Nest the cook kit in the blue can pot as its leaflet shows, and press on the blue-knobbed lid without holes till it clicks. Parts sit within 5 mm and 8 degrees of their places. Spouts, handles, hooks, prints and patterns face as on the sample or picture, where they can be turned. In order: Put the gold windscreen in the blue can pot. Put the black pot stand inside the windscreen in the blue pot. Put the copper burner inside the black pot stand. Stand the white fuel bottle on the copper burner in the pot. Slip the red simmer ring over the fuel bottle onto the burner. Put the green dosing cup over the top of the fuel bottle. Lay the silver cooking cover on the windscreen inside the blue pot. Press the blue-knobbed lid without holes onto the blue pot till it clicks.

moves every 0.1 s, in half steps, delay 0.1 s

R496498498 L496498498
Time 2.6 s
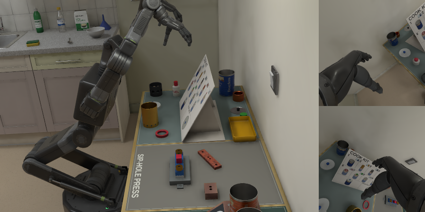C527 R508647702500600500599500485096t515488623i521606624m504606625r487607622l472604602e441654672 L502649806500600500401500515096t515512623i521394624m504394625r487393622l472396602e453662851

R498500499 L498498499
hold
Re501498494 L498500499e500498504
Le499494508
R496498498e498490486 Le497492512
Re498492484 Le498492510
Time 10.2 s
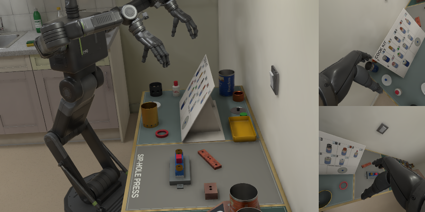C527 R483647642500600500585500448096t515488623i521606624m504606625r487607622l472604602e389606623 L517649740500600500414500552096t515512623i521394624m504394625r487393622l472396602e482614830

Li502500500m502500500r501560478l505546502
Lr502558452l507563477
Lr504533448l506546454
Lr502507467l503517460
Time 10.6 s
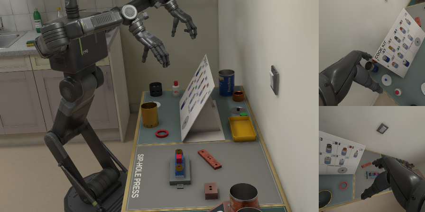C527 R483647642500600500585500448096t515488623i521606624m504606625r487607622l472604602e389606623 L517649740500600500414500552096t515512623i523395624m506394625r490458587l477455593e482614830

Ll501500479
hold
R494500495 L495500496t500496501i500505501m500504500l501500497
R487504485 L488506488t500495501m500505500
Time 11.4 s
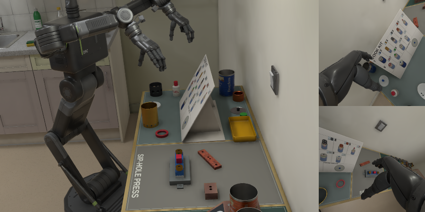C527 R478649634499600500585500448096t515488623i521606624m504606625r487607622l472604602e384608620 L512653734500600500414500552093t515507624i523400625m506399625r490460566l479461560e484614827

R436526408 L438542419e527482425
R438524413 L436546418e527482416
R448520426 L438546419e526488409
R462512448 L439546422e522494402
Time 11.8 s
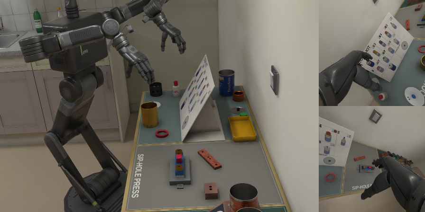C527 R466655617500600500585500448096t515488623i521606624m504606625r487607622l472604602e369614614 L501662718500600500414500552093t515507624i523400625m506399625r490460566l479461560e489611813

R477508468 L439546422e517498398
R489502486 L439546422e514506395
R496498498 L439546422500502500500e507506391
L440546423
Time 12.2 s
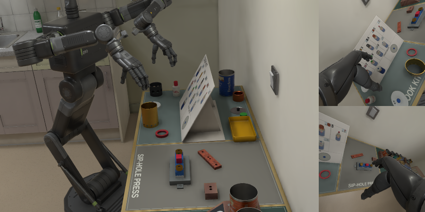C527 R462656610500600500586500448096t515488623i521606624m504606625r487607622l472604602e363617613 L489671702500600500415500552093t515507624i523400625m506399625r490460566l479461560e493610792

L440550425
L441552427
L443560431
L451570438e484542409
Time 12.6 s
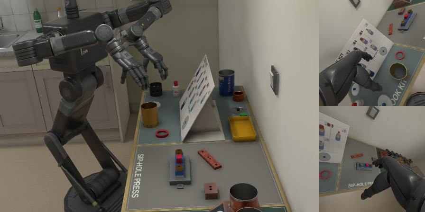C527 R462656610500600500585500448096t515488623i521606624m504606625r487607622l472604602e363617613 L477682687500600501415499553093t515507624i523400625m506399625r490460566l479461560e492614771

L459578451e482546422
L470582465e484548438
L480574480e488546458
L491556491
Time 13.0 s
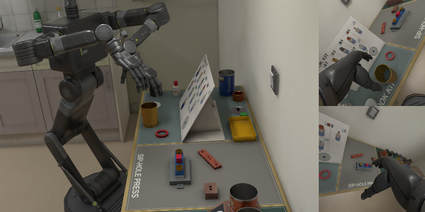C527 R462656610500600500585500448096t515488623i521606624m504606625r487607622l472604602e363617613 L470696677500600501415499553093t515507624i523400625m506399625r490460566l479461560e489623755

L496534498
L498516504
hold
hold
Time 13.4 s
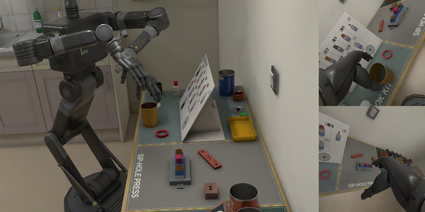C527 R462656611500600500586500448096t515488623i521606624m504606625r487607622l472604602e363617613 L469705676500600500415500553093t515507624i523400625m506399625r490460566l479461560e488628752

R499498502501500498500
hold
hold
hold
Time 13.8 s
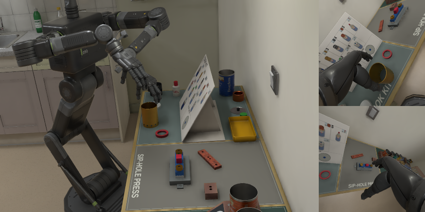C527 R462656610500600501586500448096t515488623i521606624m504606625r487607622l472604602e363617613 L469705676500600500415500553093t515507624i523400625m506399625r490460566l479461560e488628752

hold
R498496505
R497494507 L500496504
hold
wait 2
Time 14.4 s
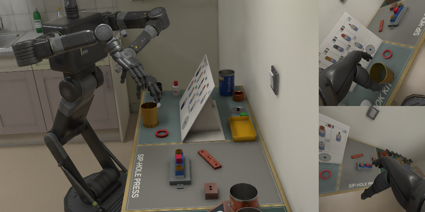C527 R462656611500600501586500448096t515488623i521606624m504606625r487607622l472604602e362617613 L469704676500600500415500553093t515507624i523400625m506399625r490460566l479461560e488628752

L500508504
L500522504498500499500
L500532504
L500534504
L500528504
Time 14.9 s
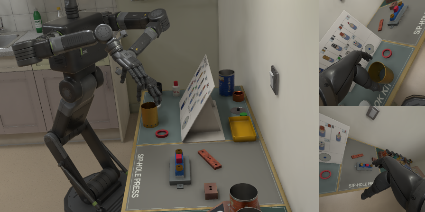C527 R462656611500600501586500448096t515488623i521606624m504606625r487607622l472604602e362617613 L469708676500600500415500553093t515507624i523400625m506399625r490460566l479461560e488631752

L498522504
L499512502e498502495
hold
hold
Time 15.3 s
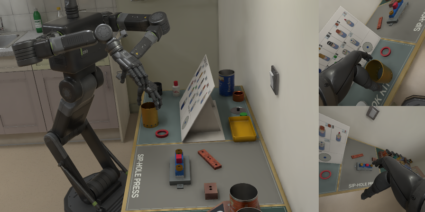C527 R462656611500600501586500448096t515488623i521606624m504606625r487607622l472604602e362617613 L469713677500600500415500553093t515507624i523400625m506399625r490460566l479461560e488634751

hold
hold
Lt500493500i501506500m500506500
Lt500487500i501511500m500511500
Lt500488500i500511500m500512500
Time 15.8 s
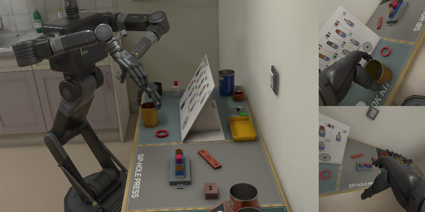C527 R462656611500600501586500448096t515488623i521606624m504606625r487607622l472604602e363617613 L469713677500600500415500553090t515506624i523401625m506400625r490460566l479461560e488633751

Lt500496500i500501500m500502500l500500499
Lt500492501i499503501m500502500r500500498l500500498
Lt500485501i499506501m500505500r500500497l501500497
Lt500485500i499508500m500507499
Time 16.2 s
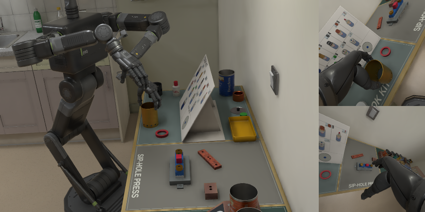C527 R462656611500600501586500448096t515488623i521606624m504606625r487607622l472604602e363617613 L469713677500600500415500553074t515497624i524408626m506407625r490460566l479461559e488633751

Li500509500m500508500r500500497l501499497
Li500508500r500500497
Lt501486500l500500498
Lr499500497l500500498
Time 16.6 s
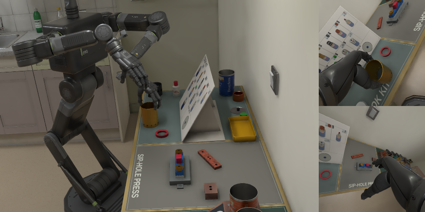C527 R462656611500600501586500448096t515488623i521606624m504606625r487607622l472604602e363617613 L469713677500600500415500553072t515496624i524409626m506409625r491460562l479460555e488633751

L499496502
L499484502m500506499r500499497l500499498
L501466503
L500444504
L500426504r500499499l500499498
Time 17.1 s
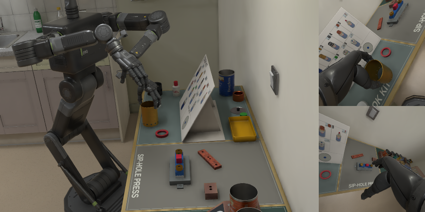C527 R462656611500600501586500448096t515488623i521606624m504606625r487607622l472604602e363617613 L469710676500600500415500553072t515496625i524409625m506409625r490459558l479460553e488632751

L500406504e499440513
L500390504e498430519
L502382505r499499499e496430523
L504380506e495434526
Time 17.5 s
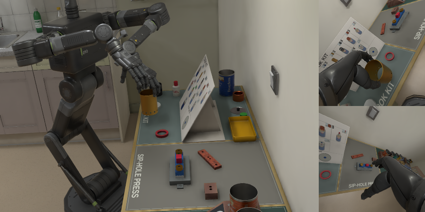C527 R462656611500600501586500448096t515488623i521606624m504606625r487607622l472604602e362617613 L469693677500600500415500553072t515496625i524409625m506409625r490459557l478459551e488621755

L506378507e494436528
L508378510e491440529
L512380512e491444531
L514382513e489446530
